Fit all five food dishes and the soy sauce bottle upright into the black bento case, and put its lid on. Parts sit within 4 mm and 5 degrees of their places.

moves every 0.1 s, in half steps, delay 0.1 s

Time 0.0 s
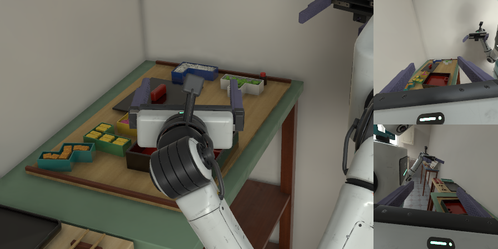C529 R568615556435507425424496565128e638678589 L495606475504507600600505496128e530666397

hold
R500494500 L500496500
R500482500e500482500 L500482500e500482500
R500466500e500466498 L500466500e500464500
R500454500e500456502 L500454500e498454500
R500450500e498452508 L500450500e494452497
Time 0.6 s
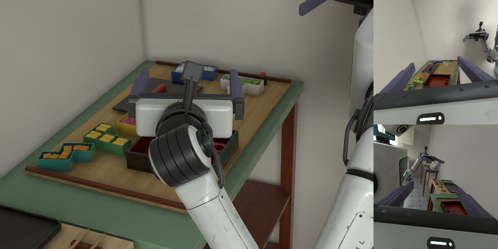C529 R568609556435507425424496565128e638674589 L496601475504507600600505496128e530662397

R500452500e498454508 L500452500e496454497
R500458500e500460500 L500458500e500460500
R500460500e500460498 L500460500e500460500
R500466500e502464492 L500464500e504464503
R500478500e503474484 L500478500e509474506
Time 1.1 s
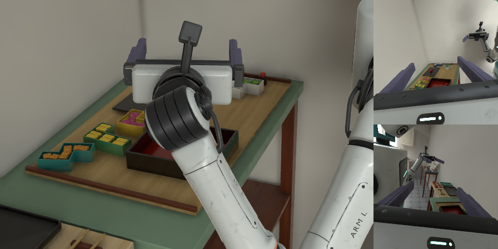C529 R568596556435507425424496565128e638661591 L495588475504507600600505496128e529649396

hold
hold
hold
hold
hold
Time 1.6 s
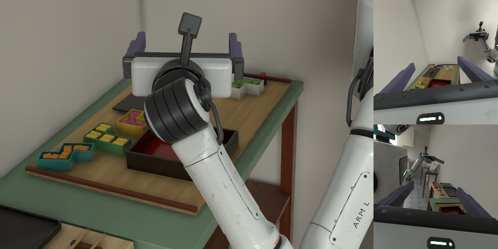C529 R568595556435507425424496565128e638658589 L495587475504507600600505496128e530646397

R484502478493486507460 L490522510493498495460
R466506457481472513460 L477550522482494488460
R451520437464466509460 L465578532468486477460
R449534427451466503500 L458596539455478469460
R463548438443476487460 L456602538448468463460
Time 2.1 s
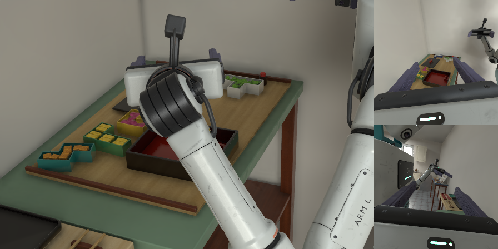C529 R560598545452487413412502548105e632664580 L490599481499525597600492503092e531644394

R479560463441488468460 L456600536448460465470
R494568491447500459475 L461590531451456470500e464408466
R504570509455506457500 L465580524456454473500e448440504
R511562516465506461500 L463578521460450478500e437472539
R511550516474504466500 L461578523461444482500e428490565
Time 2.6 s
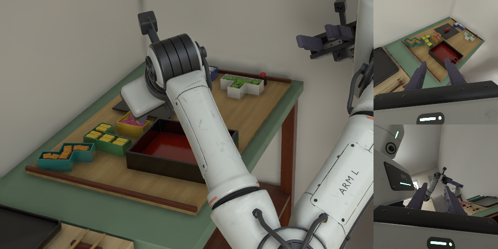C529 R557615540447460425419549531051e646668549 L479625489481567572584474548054e522623385

R510534512482504476500 L457582524462440488500e427510592
R507516505492502488500 L454588526463434493500e433528615
R502504500 L453590530467434500500e446530622
L455590534473440505500e459514604
L462582529480452508500e471498576
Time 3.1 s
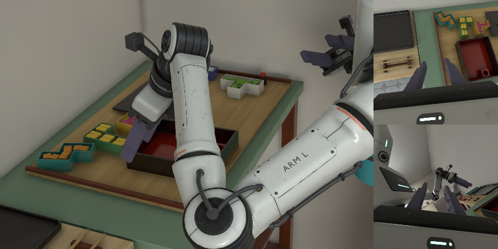C529 R559621542440461430427563527051e655664542 L467649496458587527541491591054e504627410

L473562521488472508500e482492541
L485542513495488503500e491494517
L495518507e497496506
hold
hold
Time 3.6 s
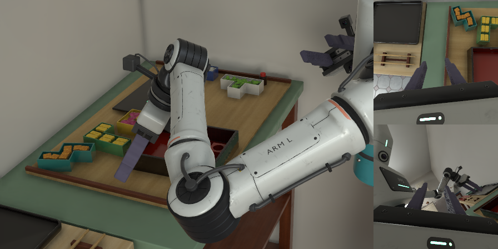C529 R559621542440461430427563527051e655664542 L461661500452587511523500597054e499626421

hold
B502500496
B509500484
B519499467
L497502506 B529499451
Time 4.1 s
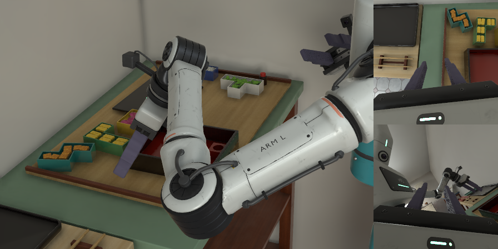C529 R559621544438461432428563529051e655664542 L460661506452587513526500597054e497626424

B534498442
R500500502 L499502504 B535498439
B533498443
B527499454
B517500470
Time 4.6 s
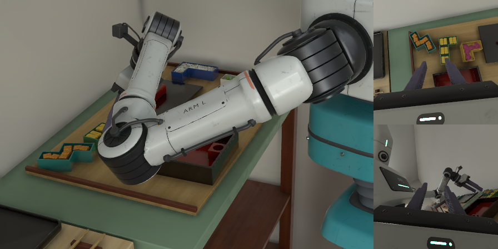C529 R556621564425461447436563544051e650664540 L452661547456587523546500589054e471626458

L501498496 B507500487
L501496494
hold
R498500500
hold
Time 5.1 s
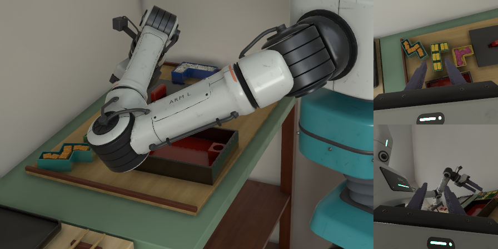C529 R557621567423461450438563546051e649664540 L451661554457587524549500587054e466626467

hold
hold
L500526502
L500552502
L498558502
L498552502
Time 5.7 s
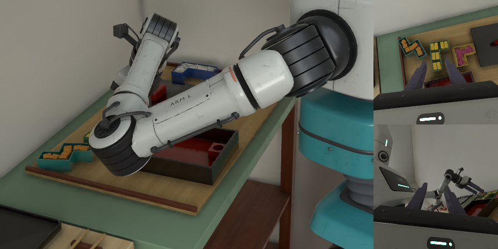C529 R556621567423461450438563546051e649664540 L451667554457587524549500587054e467628466

L500544502
L500534500
L502520500
L500510500
L500504500
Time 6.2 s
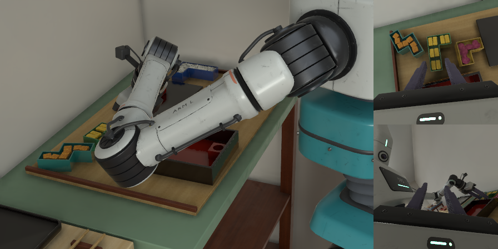C529 R556621567423461450438563546051e649664540 L451677554457587524549500587054e468632465

hold
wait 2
L500500500500500500460
L500500500500500500460
L500500500500500500460
L500500500500500500460
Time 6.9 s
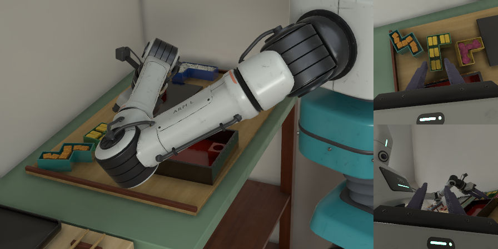C529 R556621567423461450438563546051e649664540 L451678554457587524549500587040e469632465

L500496500
L500474500
L504448499502504500500
L522432494502522500500
L543432486500542502500
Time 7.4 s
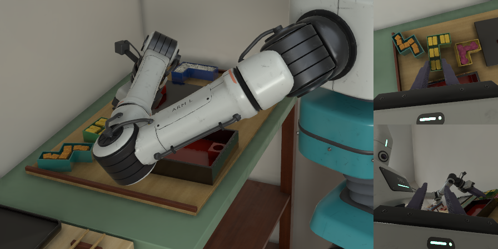C529 R556621567423461450438563546051e649664540 L451673554457587525550500586035e468630465

L561452481500562502500
L572478477500574500500
L572494475500578500500
L570498477500580500500
L572500477500582500500
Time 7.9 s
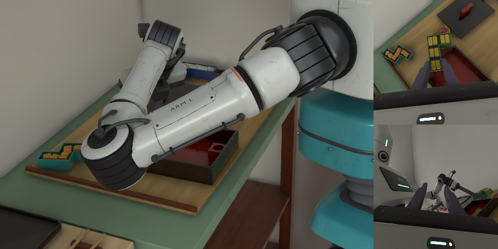C529 R556621567423461450438563546051e649664540 L468662549477586545590501544035e466621448

L574500474500580500500
L578504468500578500500
L578506466500572498500
L567512470500550498500
L549516479500526500500
